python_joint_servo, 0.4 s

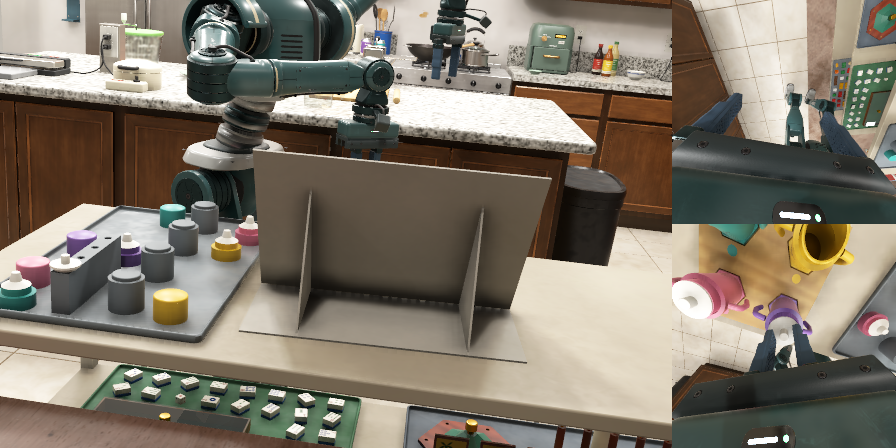R joints 70 58 -73 110 -100 94 86, 430 -264 136, 0 -1 -100, -58 -82 1, 25. L joints -22 127 34 117 123 -80 42, 372 282 310, 0 0 -100, 0 -100 0, 110. Torso joints 449. Base. Camera 1040 -1583 494, -43 85 -29, 88 47 8
right.servo_j([1.225, 1.004, -1.272, 1.916, -1.748, 1.646, 1.493])
right.gripper.move(0.025)
left.servo_j([-0.391, 2.218, 0.588, 2.044, 2.149, -1.397, 0.736])
left.gripper.move(0.110)
torso.move(0.449)
base.move(0.000, 0.000, 0.000)

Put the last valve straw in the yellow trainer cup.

right.servo_j([1.279, 1.073, -1.219, 1.948, -1.672, 1.716, 1.458])
left.servo_j([-0.390, 2.219, 0.589, 2.045, 2.150, -1.397, 0.738])
